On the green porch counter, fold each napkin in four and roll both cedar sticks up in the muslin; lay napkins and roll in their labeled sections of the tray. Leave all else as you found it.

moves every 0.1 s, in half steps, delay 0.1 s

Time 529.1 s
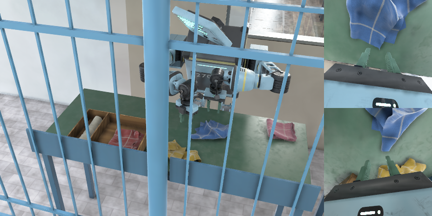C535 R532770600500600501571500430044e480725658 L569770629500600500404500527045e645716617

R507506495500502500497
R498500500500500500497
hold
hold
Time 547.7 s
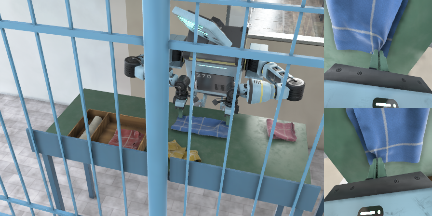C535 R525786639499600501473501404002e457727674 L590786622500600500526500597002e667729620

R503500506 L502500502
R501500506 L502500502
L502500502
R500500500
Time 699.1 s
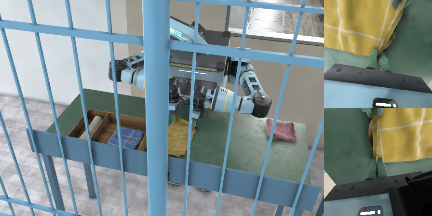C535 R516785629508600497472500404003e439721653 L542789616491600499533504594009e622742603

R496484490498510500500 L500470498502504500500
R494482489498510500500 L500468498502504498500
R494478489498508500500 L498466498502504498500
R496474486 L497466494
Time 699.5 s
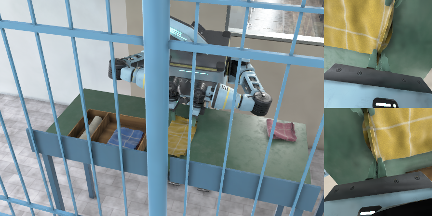C535 R515781626507600495465498406003e438719653 L542782616492600501536502593009e622739603

R496470486498500500500 L497464492498498500500
R496468485496498503500 L499462492496496503500
R496466486 L498462490
R496466486498496500500 L498464490498498500500
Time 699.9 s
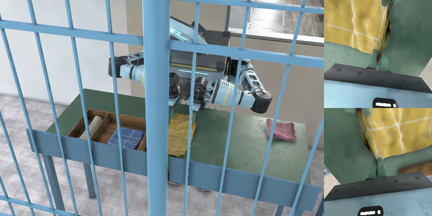C535 R514775623506600493465496406003e438716654 L541774614491600499535504594009e621735602

R496466486498496500500e501476506 L496468488498496500500
R496468488498498500500e501476506 L496470488498496500500
R498468490496498501500 L496472490498498500500
R496472490 L496476490496498501500
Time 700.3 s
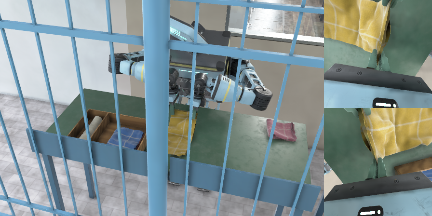C535 R514767621506599492467494406003e439711655 L541767612491600498533505594009e620731602

R496474490498498500500 L498480490
R499484494 L499488494
hold
hold
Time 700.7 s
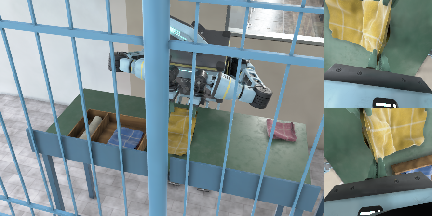C535 R513763619506599491469493405003e439709656 L540764610491599496532507595009e619728602

hold
R497484492498498502500 L499484492498498502500
R493468483496498503500 L496470485496496503500
R492460477494498503500 L493460481494496501500
R492460477494498501500 L493460481494498501500e496468503
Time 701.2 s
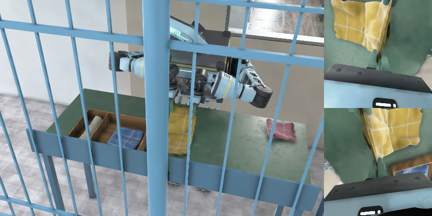C535 R513759617505599489470491405003e439708656 L540760609490599494530508595009e619727603

R492458477494496501500 L493458479492498503500
R492454477492496503500 L493454479492496503500
R492450477492496503500 L493450479492496501500e493466505
R490444475492496503500 L493446479492496501500e500446510
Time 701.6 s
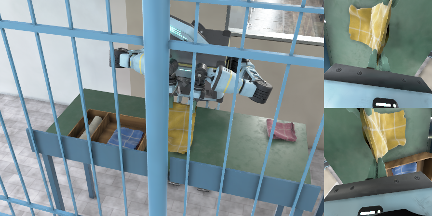C535 R511750612504599485472487405003e440704657 L538751604488599489528514595009e618720603

R490442475492498503500 L492442477492498503500e500446512
R492438475490500504500 L492438475492500503500
R492436475490500504500e512466510 L492436475492500503500
R490434477490500502500 L492434475490500502500
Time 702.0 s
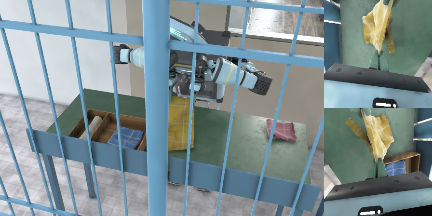C535 R509738607502598479474480405003e443699658 L537739599487598484526519594002e617710605

R491434481490500502500 L493434479490500502500e491448518
R493436483492500503500 L493436483492500503500e497444521
R496438488492500503500 L496438488492500503500e495454519
R497440492 L499442492492500501500
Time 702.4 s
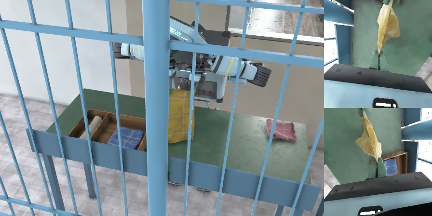C535 R508724603501596473475474407003e446692659 L535724595485596478526526593002e615700609

R495442495494502501500 L497444494494500501500
R495446497 L497446496
R498450498496500501500 L497450496496500501500
R498454498496500503500 L500452498
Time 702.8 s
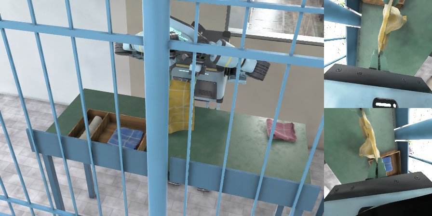C535 R507711601500595469474470408003e449687661 L535712594484595474526529592002e612694611

R498454498496500503500e516476510 L500456498496498503500
R498460498496500501500e514478510 L498460498
R500476498 L500476498498500500500
L500492500
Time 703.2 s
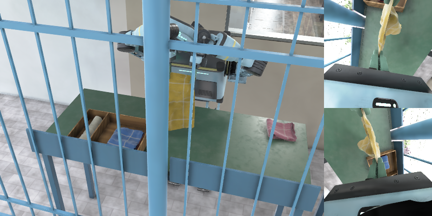C535 R507701601499594467475468409003e452683662 L534702593484594471525532591002e610689614

R500500500
hold
L500500500
hold
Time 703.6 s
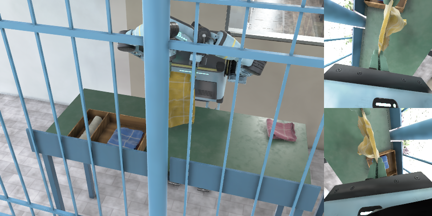C535 R507700601499594466475467409003e452683663 L534701593484594471525532591002e609689614

hold
hold
hold
hold
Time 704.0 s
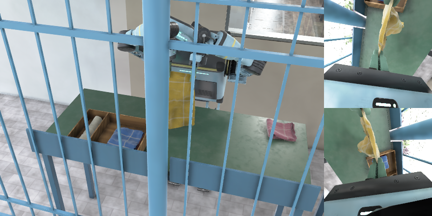C535 R507700601499594466475467409003e452683663 L534701593484594471525532591002e609689614

hold
hold
hold
hold
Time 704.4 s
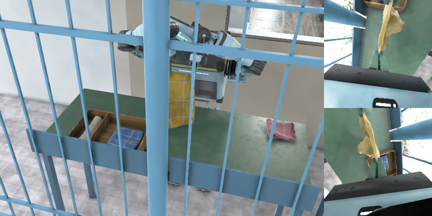C535 R507700601499594466475467409003e452683663 L534701593484594471525532591002e609689614

hold
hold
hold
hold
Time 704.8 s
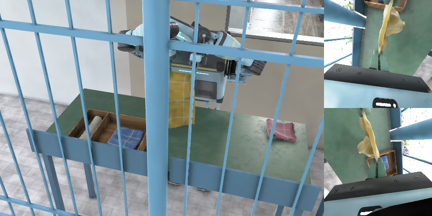C535 R507700601499594466475467409003e452683663 L534701593484594471525532591002e609689614

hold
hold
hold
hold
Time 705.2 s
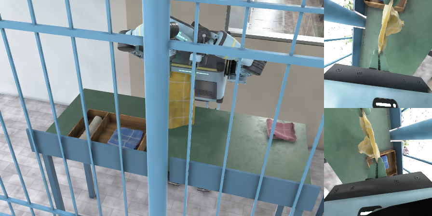C535 R507700601499594466475467409003e452683663 L534701593484594471525532591002e609689614

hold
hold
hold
R500502498 L498502498
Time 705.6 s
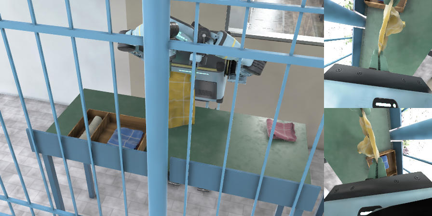C535 R507700601499594466475467409003e452683663 L534701593484594471525532591002e609689614

R501504494 L497504496
R501506492 L495506495
R501506494 L495506495
hold
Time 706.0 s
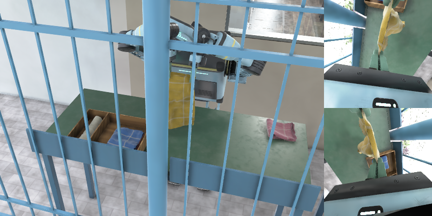C535 R507701600499594467475467409003e453683662 L534702593484594471525532591002e609689614

hold
hold
hold
R500500498 B500503500
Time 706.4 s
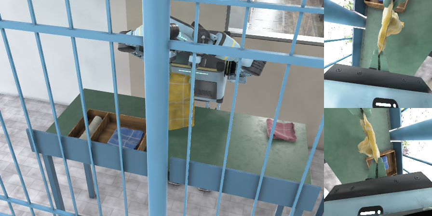C535 R507702600499594466475467409003e453683662 L533702592484594471525532591002e609689614

B499508500
B498514500
B497520500
L504500499 B497525500
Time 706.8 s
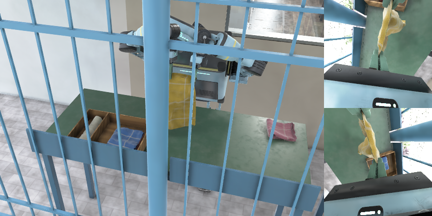C535 R509702599499594466475467409003e456683661 L536702592484594471525532591002e612689614

B497529500
R502500500 B496532500
B496534500
B496535500
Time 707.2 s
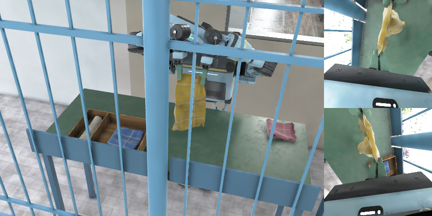C535 R522702597499594466475467409003e468683660 L548702590484594471525532591002e624689612

B495535500
B495534500
B496532500
B497529500
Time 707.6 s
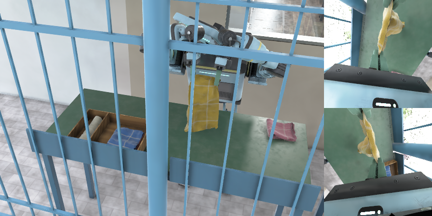C535 R537702595499594466475467409003e483683657 L564702588484594471525532591002e639689610

B497525500
B497520500
B498514500
B499508500
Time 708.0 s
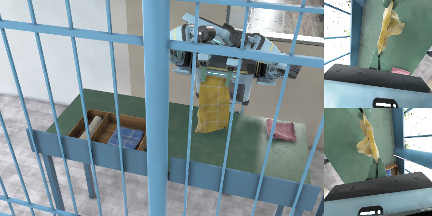C535 R549702594499594467475467409003e494683656 L575702586484594471525532591002e650689608

hold
hold
hold
hold
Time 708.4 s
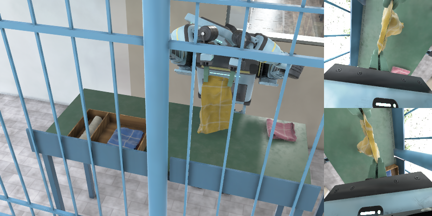C535 R550702593499594466475467409003e496683656 L577702586484594471525532591002e652689608

hold
hold
hold
hold
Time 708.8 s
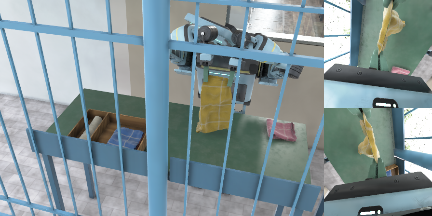C535 R550702593499594466475467409003e496683656 L577702586484594471525532591002e652689608

hold
hold
R484502501500504498500 L484500499500504498500
R468502501500506498500 L465502495500506498500
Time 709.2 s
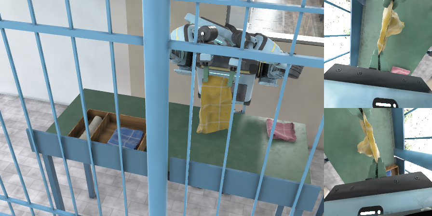C535 R550702593499594466475467409003e496683656 L577702586484594471525532591002e652689608

R458506501500508498500 L453504495500508498500
R457508499500508498500 L450504494497508496500
R455512499499510496500 L450506492497510496500
R451514500499512496500 L448508490497512496500
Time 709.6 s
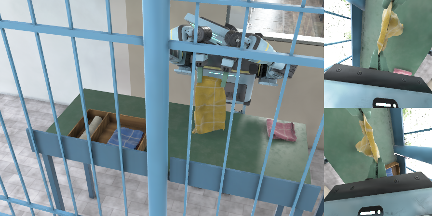C535 R542703593499594466469468410003e491685657 L568703585484595472531532590002e643689609

R449518498499512496500 L444510489499512496500
R451520498500512498500e469512519 L444512489499512496500
R453524497500510498500 L448518488499510496500
R457526499499510496500 L452524489500510498500
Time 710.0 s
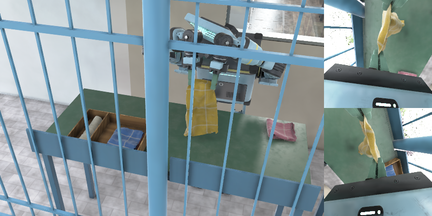C535 R532707593499594466461468414003e483689661 L556705582485595472539531586002e631690611

R461530496499510496500 L456528489500510498500
R465530495499510496500 L462530488500510498500
R469530497502508498500 L466528489500508498500
R473528498502508498500 L472526492500506498500
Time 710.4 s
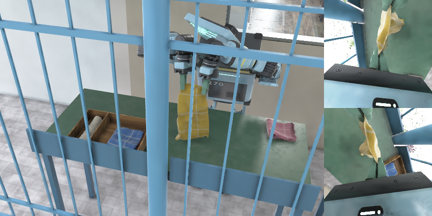C535 R523713592499594466454469417003e477693663 L546711580485595474546530583002e621693614

R486518498 L483516497500504498500
hold
hold
hold
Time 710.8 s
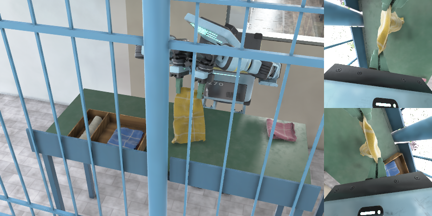C535 R519717592499594467450470418003e475696664 L542714579485596474550530582002e617695615

hold
R498500500
R502504502 L502504500
R509514503502500500500 L510516502502500500500e519502489
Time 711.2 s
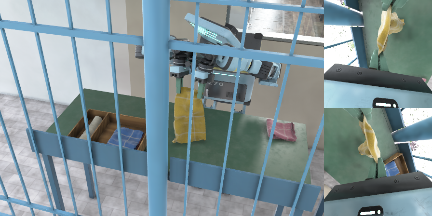C535 R520716592499594466451470418003e475696664 L543714579485595474549530582002e617695615

R514524502 L515524504
R518528501504500499500e501502496 L517526503504500499500
R519526505504500497500 L517526503
R519524507504502497500 L519526503504502497500
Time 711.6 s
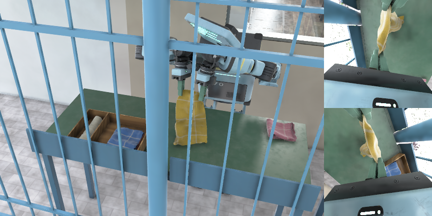C535 R522721592499595468451472418003e475697663 L545719579485596476549528582002e621696611

R519526507504506497500 L519526503504506497500
R521524507504508497500 L517524503504510497500
R521524507503510495500 L519522503503512495500
R524524508503512495500 L518522501503512495500
